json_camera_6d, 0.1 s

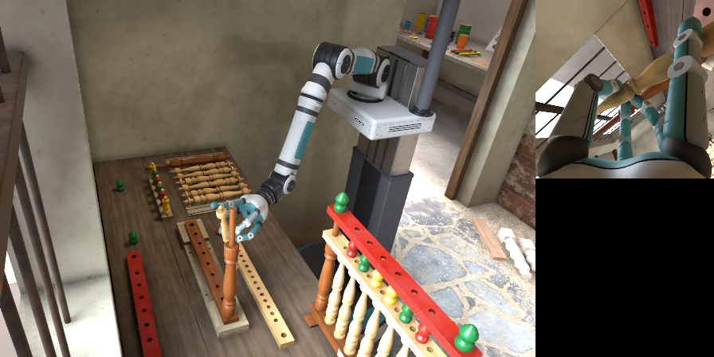R -111 154 1230, -62 58 -54, 78 34 -53, 20, tips 0 -20 146, 100 -32 140, 8 15 145, -9 15 145, -95 -30 143. Base. Camera 1004, 7 -85 -52
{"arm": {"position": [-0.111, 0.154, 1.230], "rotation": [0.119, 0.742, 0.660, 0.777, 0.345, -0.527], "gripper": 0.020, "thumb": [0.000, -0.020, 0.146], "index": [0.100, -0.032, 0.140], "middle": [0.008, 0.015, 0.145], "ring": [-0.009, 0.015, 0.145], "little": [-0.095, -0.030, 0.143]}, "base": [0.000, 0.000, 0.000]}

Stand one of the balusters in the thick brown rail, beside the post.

{"arm": {"position": [-0.106, 0.177, 1.192], "rotation": [0.023, 0.821, 0.570, 0.792, 0.334, -0.512], "gripper": 0.005, "thumb": [0.000, 0.013, 0.121], "index": [0.100, -0.032, 0.140], "middle": [0.007, -0.012, 0.130], "ring": [-0.007, -0.012, 0.130], "little": [-0.099, -0.032, 0.140]}, "base": [0.000, 0.000, 0.000]}
